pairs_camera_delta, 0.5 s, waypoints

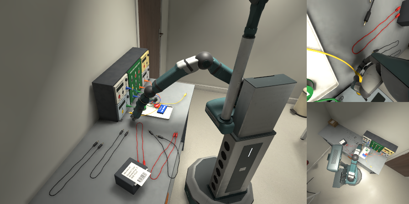R -142 83 1285, -53 17 83, -22 92 -33, 1, tips 18 34 107, 19 55 110, 7 45 63. Base. Camera 857, 0 -81 -58

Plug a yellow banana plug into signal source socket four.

position x=+95 y=+18 z=-33 rotation rx=-14.6 ry=+6.7 rz=+15.2 grip=-1 thumb thumb_x=+1 thumb_y=+8 thumb_z=-4 index index_x=+1 index_y=-11 index_z=-6 middle middle_x=+0 middle_y=+0 middle_z=+0 | base forward=+0 left=+0 turn_left=+0.0
